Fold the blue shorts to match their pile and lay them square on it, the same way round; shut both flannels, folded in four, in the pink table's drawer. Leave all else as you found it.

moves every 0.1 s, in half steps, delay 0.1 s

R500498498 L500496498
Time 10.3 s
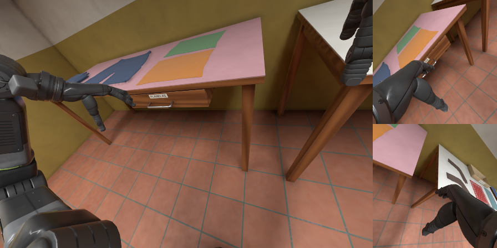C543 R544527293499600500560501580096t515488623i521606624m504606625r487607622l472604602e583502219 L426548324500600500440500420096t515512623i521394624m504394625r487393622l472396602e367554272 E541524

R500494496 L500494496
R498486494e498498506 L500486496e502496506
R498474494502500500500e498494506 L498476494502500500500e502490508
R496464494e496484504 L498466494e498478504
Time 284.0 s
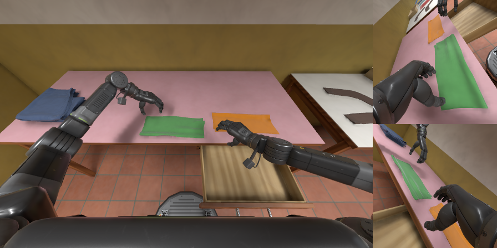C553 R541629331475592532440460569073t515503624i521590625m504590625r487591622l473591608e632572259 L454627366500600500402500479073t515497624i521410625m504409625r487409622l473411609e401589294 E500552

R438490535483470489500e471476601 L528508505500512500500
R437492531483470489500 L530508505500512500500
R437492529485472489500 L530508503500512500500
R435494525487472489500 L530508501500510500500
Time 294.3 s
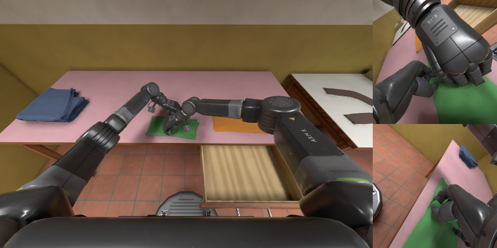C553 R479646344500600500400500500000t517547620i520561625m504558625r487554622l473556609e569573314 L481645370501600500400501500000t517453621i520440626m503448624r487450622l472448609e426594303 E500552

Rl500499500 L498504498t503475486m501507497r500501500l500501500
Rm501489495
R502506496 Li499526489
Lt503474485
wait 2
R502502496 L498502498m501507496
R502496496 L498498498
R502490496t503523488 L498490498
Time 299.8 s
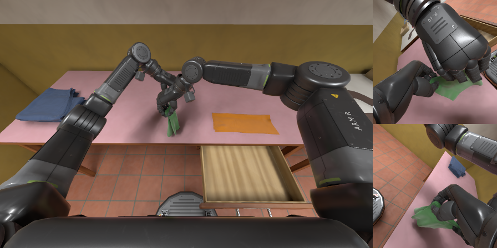C553 R480603341500600500400500499000t516547621i519561626m503557626r487552622l473554609e576549315 L481603366500600499400500500000t517453621i521440627m503449624r487452622l472449609e420579308 E500552

hold
hold
hold
hold
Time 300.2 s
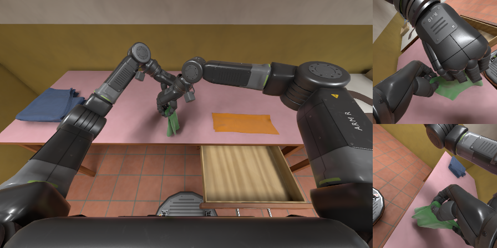C553 R480603341500600500400500499000t516547621i519561626m503557626r487552622l473554609e576549315 L481603366500600499400500500000t517453621i521440627m503449624r487452622l472449609e420579308 E500552

hold
hold
hold
hold
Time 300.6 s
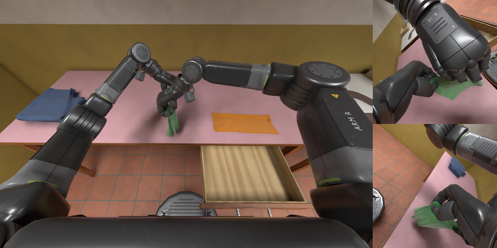C553 R480603341500600500400500499000t516547621i519561626m503557626r487552622l473554609e576549315 L481603366500600499400500500000t517453621i521440627m503449624r487452622l472449609e420579308 E500552

hold
hold
hold
hold
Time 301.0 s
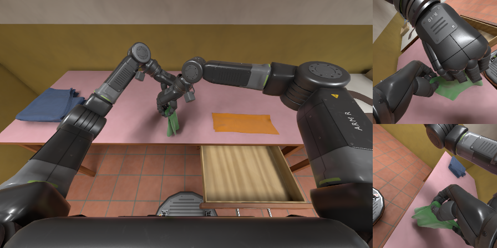C553 R480603341500600500400500499000t516547621i519561626m503557626r487552622l473554609e576549315 L481603366500600499400500500000t517453621i521440627m503449624r487452622l472449609e420579308 E500552

hold
hold
hold
hold
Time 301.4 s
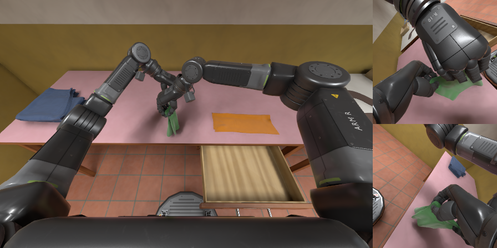C553 R480603341500600500400500499000t516547621i519561626m503557626r487552622l473554609e576549315 L481603366500600499400500500000t517453621i521440627m503449624r487452622l472449609e420579308 E500552

hold
hold
hold
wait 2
B499499500
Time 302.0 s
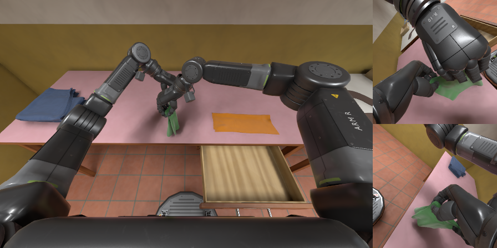C553 R480603341500600500400500499000t516547621i519561626m503557626r487552622l473554609e576549315 L481603366500600499400500500000t517453621i521440627m503449624r487452622l472449609e420579308 E500552

B495493500
B489483499
B482473499
B475464499
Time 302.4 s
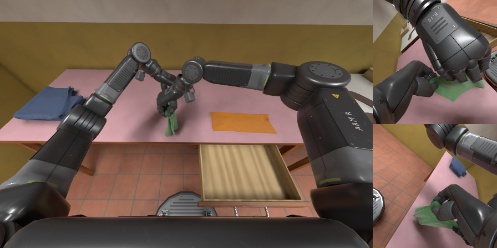C553 R481603340501600500400501499000t516547621i519561626m503557626r487552622l473554609e579549313 L482603366500600499400500499000t517453621i521440627m503449624r487452622l472449609e422579306 E500552

B470456499
B467451499
B465449499
B464448499
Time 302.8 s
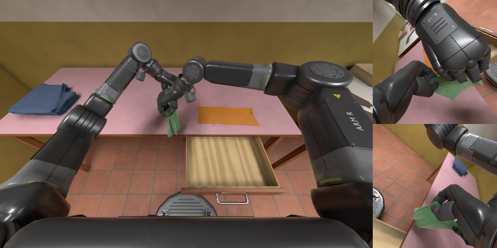C553 R480603341500600500400500499000t516547621i519561626m503557626r487552622l473554609e573549317 L481603366500600499400500500000t517453621i521440627m503449624r487452622l472449609e416579310 E500552

B465449499
R500498498 B468453499
B472458499
B477465499
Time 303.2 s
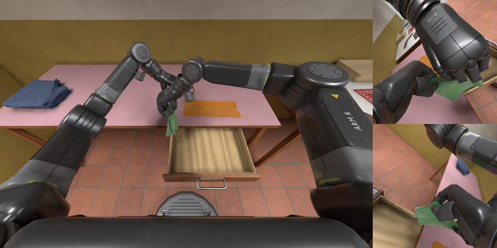C553 R480603341500600500400500499000t516547621i519561626m503557626r487552622l473554609e575549316 L481603367500600500400500500000t517453621i521440627m503449624r487452622l472449609e419579308 E500552

B483474499
B489485499
hold
hold
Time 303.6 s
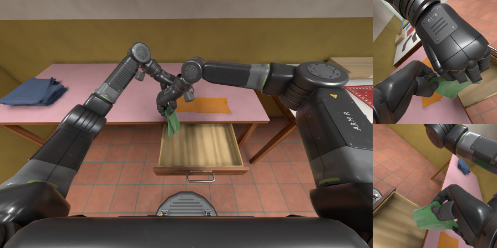C553 R479603341500600500400500499000t516547621i519561626m503557626r487552622l473554609e574549316 L480603367499600500400499499000t517453621i521440627m503449624r487452622l472449609e418579308 E500552

hold
hold
hold
hold
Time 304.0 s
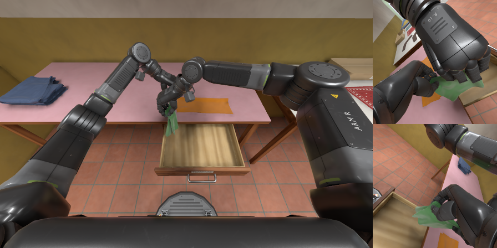C553 R480603341500600500400500499000t516547621i519561626m503557626r487552622l473554609e576549315 L481603366500600499400500500000t517453621i521440627m503449624r487452622l472449609e420579307 E500552

hold
hold
hold
hold
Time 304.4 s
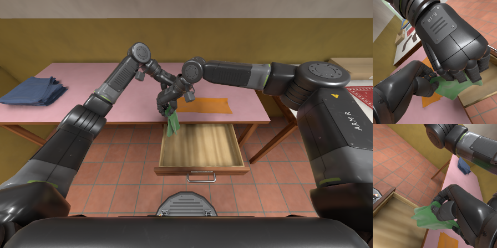C553 R480603341500600500400500499000t516547621i519561626m503557626r487552622l473554609e576549315 L481603366500600499400500499000t517453621i521440627m503449624r487452622l472449609e420579308 E500552

hold
hold
hold
hold
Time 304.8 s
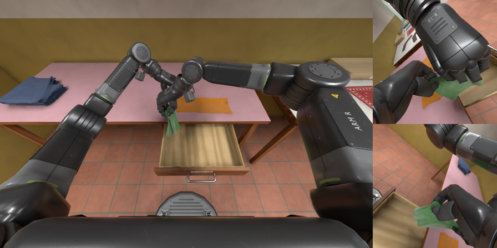C553 R480603341500600500400500499000t516547621i519561626m503557626r487552622l473554609e576549315 L481603366500600499400500500000t517453621i521440627m503449624r487452622l472449609e420579308 E500552

hold
hold
hold
hold
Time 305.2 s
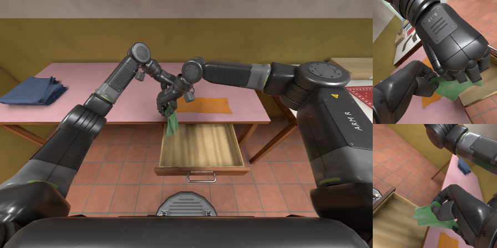C553 R480603341500600500400500499000t516547621i519561626m503557626r487552622l473554609e576549315 L481603366500600499400500500000t517453621i521440627m503449624r487452622l472449609e420579308 E500552

hold
hold
hold
hold
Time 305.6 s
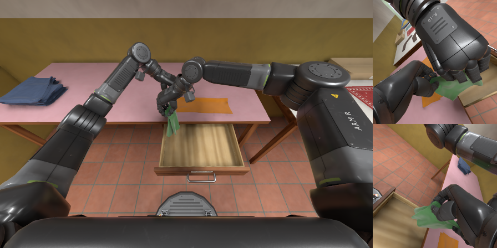C553 R480603341500600500400500499000t516547621i519561626m503557626r487552622l473554609e576549315 L481603366500600499400500500000t517453621i521440627m503449624r487452622l472449609e420579308 E500552

hold
hold
hold
hold
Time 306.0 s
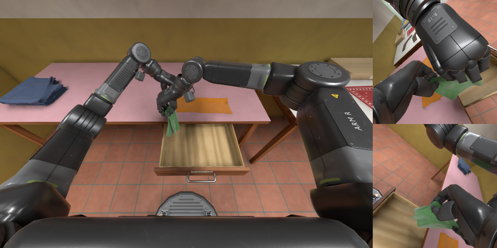C553 R480603341500600500400500499000t516547621i519561626m503557626r487552622l473554609e576549315 L481603366500600499400500500000t517453621i521440627m503449624r487452622l472449609e420579308 E500552

hold
hold
hold
hold
hold
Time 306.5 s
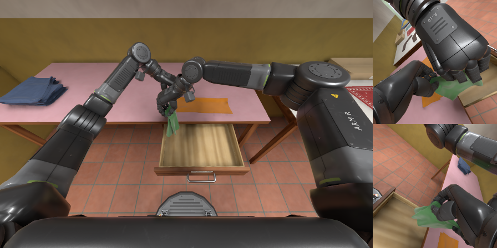C553 R480603341500600500400500499000t516547621i519561626m503557626r487552622l473554609e576549315 L481603366500600499400500500000t517453621i521440627m503449624r487452622l472449609e420579308 E500552

hold
hold
hold
hold
